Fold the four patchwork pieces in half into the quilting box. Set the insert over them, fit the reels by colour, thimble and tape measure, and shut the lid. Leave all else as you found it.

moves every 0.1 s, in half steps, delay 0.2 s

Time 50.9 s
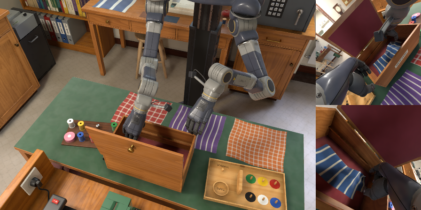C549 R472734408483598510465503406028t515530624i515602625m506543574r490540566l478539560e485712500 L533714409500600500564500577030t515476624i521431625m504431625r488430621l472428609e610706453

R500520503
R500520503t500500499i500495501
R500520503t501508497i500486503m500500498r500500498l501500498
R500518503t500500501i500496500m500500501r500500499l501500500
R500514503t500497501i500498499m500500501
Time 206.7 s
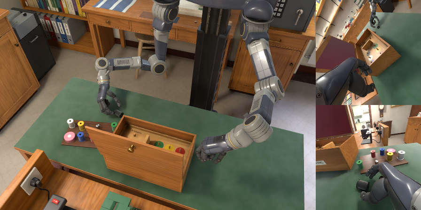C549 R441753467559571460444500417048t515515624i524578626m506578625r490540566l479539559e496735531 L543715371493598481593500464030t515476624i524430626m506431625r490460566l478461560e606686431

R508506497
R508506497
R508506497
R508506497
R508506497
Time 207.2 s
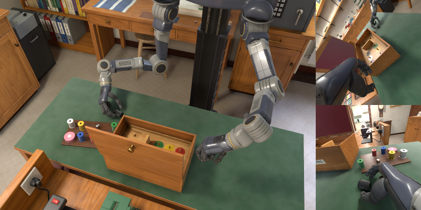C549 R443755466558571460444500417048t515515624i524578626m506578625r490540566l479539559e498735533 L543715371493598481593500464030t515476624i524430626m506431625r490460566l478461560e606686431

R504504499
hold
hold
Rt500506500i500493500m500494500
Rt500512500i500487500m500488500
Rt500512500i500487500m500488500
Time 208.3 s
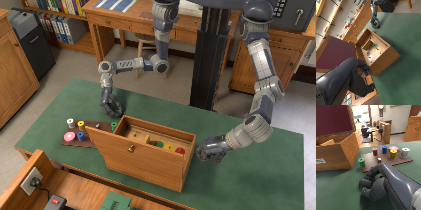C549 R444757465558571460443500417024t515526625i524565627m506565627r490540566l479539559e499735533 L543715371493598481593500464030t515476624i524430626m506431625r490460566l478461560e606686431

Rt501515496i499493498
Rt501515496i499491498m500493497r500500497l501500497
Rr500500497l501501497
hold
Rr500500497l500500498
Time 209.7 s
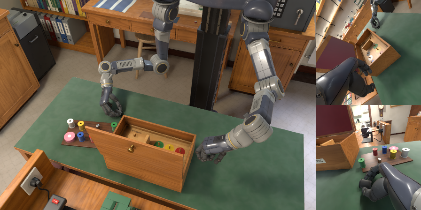C549 R444757465558571460444500417022t515527624i524563626m507565625r490541557l479541552e499735533 L543715371493598481593500464030t515476624i524430626m506431625r490460566l478461560e606686431

R508426494511484520500
R512426493510482523500
R517432492510480525500
R521438488508480527500
R524442486508480527500
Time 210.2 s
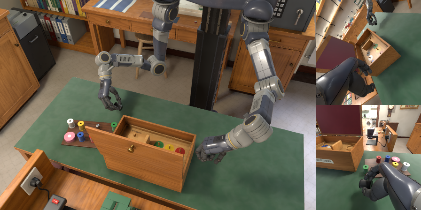C549 R446741464551582473454499411022t515527624i524563626m507565625r490542556l478542551e494734528 L543715371493598481593500464030t515476624i524430626m506431625r490460566l478461560e606686431

R529446482508480527500
R531448481508480527500
R534454478508482527500
R535458477508482527500
R535464477509480524500
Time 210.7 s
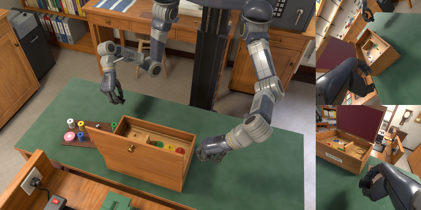C549 R452726460531594488472497404022t515527624i524563626m507565625r490542556l478542551e489731522 L543715371493598481593500464030t515476624i524430626m506431625r490460566l478461560e606686431

R535470477507480525500
R537476473505480526500
R538482470501480527500
R537484466498480527500t502514497r500501499
R536484459496482527500
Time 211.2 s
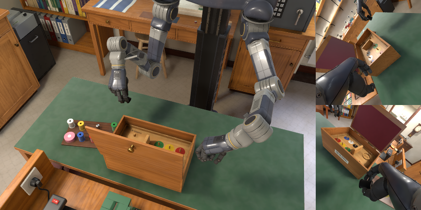C549 R461718453508600499490500401022t515527624i524563626m507565625r490542556l478542551e486727515 L543715371493598481593500464030t515476624i524430626m506431625r490460566l478461560e606686431

R537486450496482527500
R538488445497480528500
R538488439497480528500
R539490436496480527500
R539492436496480527500
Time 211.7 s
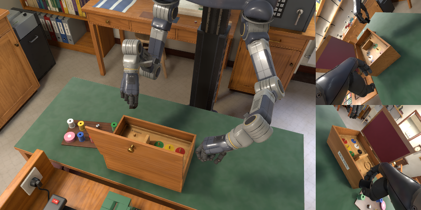C549 R470714439480598495511497401022t516527624i524563626m507565625r490543556l478542551e487725509 L544715371493598481593500464030t515476624i524430626m506431625r490460566l478461560e606686431

R537494435496480527500
R536496433496480527500
R536498433496480527500
R534500430491482525500
R536506426489482522500
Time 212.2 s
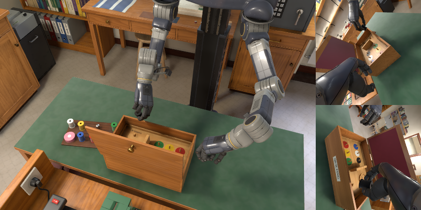C549 R479712422460591488528499404022t516527624i524563626m507565625r490543556l478542551e488721503 L544715371493598481593500464030t515476624i524430626m506431625r490460566l478461560e607686431

R535512421488482520500
R535516419485482520500
R530522425484482518500
R522530437485484517500
R512544454490490510500
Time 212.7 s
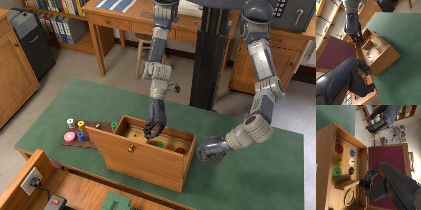C549 R488714400445579472544499410022t516527624i524563626m507565625r490543556l478542551e490717497 L544715371493598481593500464030t515476624i524430626m506431625r490460566l478461560e607686431

R506558469494496505500
R502560483
R501550494
R500530500
R500510503500498500500
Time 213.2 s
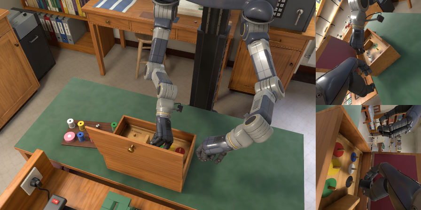C549 R492726387441571462551497414022t516527624i524563626m507565625r490543556l478542551e492718498 L544715371493598481593500464030t515476624i524430626m506431625r490460566l478461560e607686431

hold
hold
R498498504502500499500
R497498502503500498500
R497498502506500495500
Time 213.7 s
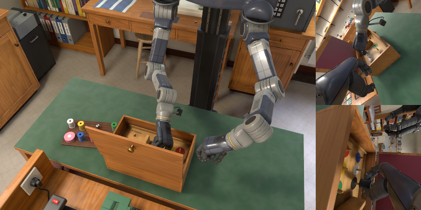C549 R492730387441571462551497414022t516527624i524563626m507565625r490543556l478542551e493719499 L544715371493598481593500464030t515476624i524430626m506431625r490460566l478461560e607686431

R497498502508500494500
R497498502509500493500
R498498504509500493500
R500498503506500495500
R500498503505500496500
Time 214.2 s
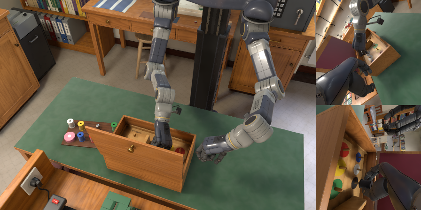C549 R491731387445577467551500414022t516527624i524563626m507565625r490543556l478542551e492717496 L544715371493598481593500464030t515476624i524430626m506431625r490460566l478461560e607686431

hold
hold
hold
R498500501
R497504502
R497506502
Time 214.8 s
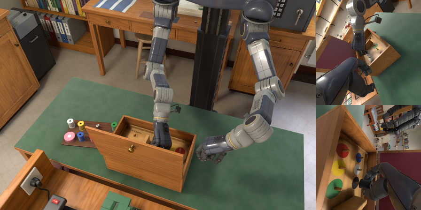C549 R491731387447579470551502414022t516527624i524563626m507565625r490543556l478542551e492716495 L544715371493598481593500464030t515476624i524430626m506431625r490460566l478461560e607686431

R500506503t501515496
R500506503
R500506503
R500508503
R500508503
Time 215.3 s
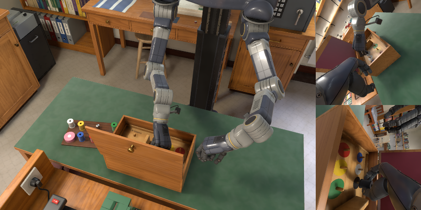C549 R491732387447579469551502414022t516527624i524563626m507565625r490543556l478542551e492716495 L544715371493598481593500464030t515476624i524430626m506431625r490460566l478461560e607686431

R500508503
R500506503
R500506503
R500506503
R500506503
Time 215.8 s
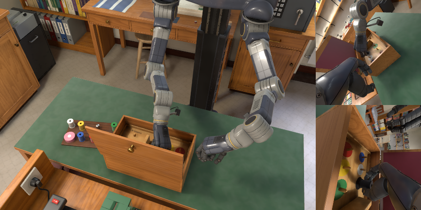C549 R491735387446579470551502414022t516527624i524563626m507565625r490543556l478542551e492717496 L544715371493598481593500464030t515476624i524430626m506431625r490460566l478461560e607686431

R500506503
R500506503
R500506503
R500506503
R500506503m499494499
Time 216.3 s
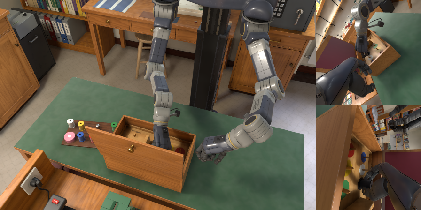C549 R491737387446579469551501414022t515527624i524563626m507565625r490543556l478542551e492717497 L544715371493598481593500464030t515476624i524430626m506431625r490460566l478461560e607686431

R500498503
hold
R498500501
hold
hold
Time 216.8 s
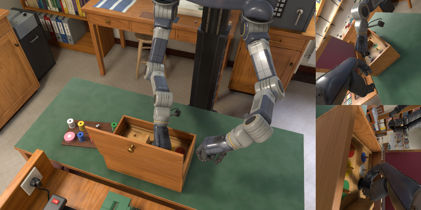C549 R491737387446579469551502414022t515527624i524562626m506565626r490543556l478542551e492717497 L544715371493598481593500464030t515476624i524430626m506431625r490460566l478461560e606686431

hold
Rt501509498i499496499m500496499
Rt500502500i500499500m500499500
Rt500499500i500501500m500501500
Rt500498500i500503500m500503500
Rt500497500i500504500m500504500
Rt500494500i500509500m500506500r500499501l500499501
Rt500495500r500499502
Rt500498500i500505499m500503499r500500505l501498505
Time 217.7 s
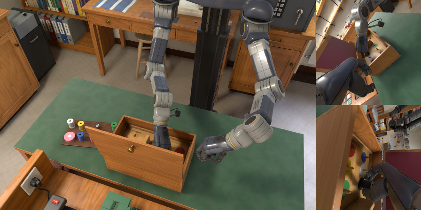C549 R491737387446579470551502414028t515524625i524566626m506569626r490543556l478542551e492717497 L544715371493598481593500464030t515476624i524430626m506431625r490460566l478461560e607686431

Rt500501500r500499504l501499504
Rr500499507l501498504
Ri500499500m501500500l500499504
Rr500499505l500500504
Rr500500502l500500502
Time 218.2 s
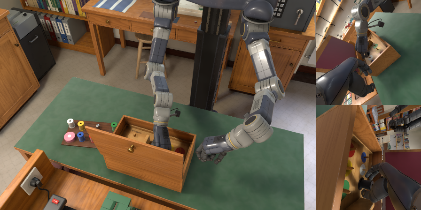C549 R491737387446579469551502414036t515522625i524572625m506572625r490541564l479539557e492717497 L544715371493598481593500464030t515476624i524430626m506431625r490460566l478461560e607686431

hold
Rl501500500
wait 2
R500478503
R500456503500502500500
R498438504500504497500
R498434507502508493500
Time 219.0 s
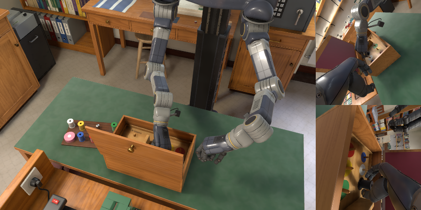C549 R491735387446579470551502414035t515522625i524571625m507572625r490541566l479539559e492717496 L544715371493598481593500464030t515476624i524430626m506431625r490460566l478461560e607686431

R488436517504516486500
R477446529505524481500
R464452539507526479500
R456458548507526479500
R451470551507526479500
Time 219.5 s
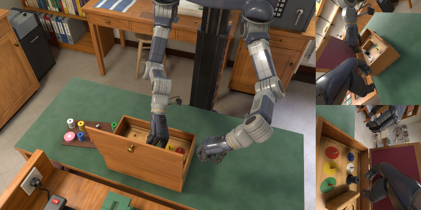C549 R489720390451584478541500409035t515522625i524571625m507572625r490541566l479539559e491712491 L544715371493598481593500464030t515476624i524430626m506431625r490460566l478461560e607686431

R450480553507528479500
R448490557505526481500
R442498562502526480500
R434502565501526482500
R428502570501526482500
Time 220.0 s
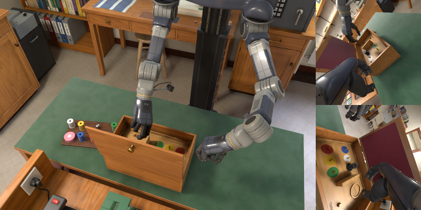C549 R475713406466594494515499401035t515522625i524571625m507572625r490541566l479539559e487714494 L544715371493598481593500464030t515476624i524430626m506431625r490460566l478461560e607686431

R426504574501526482500
R428506573501526482500
R431508567499526483500
R437508562499526483500
R451512554499524483500
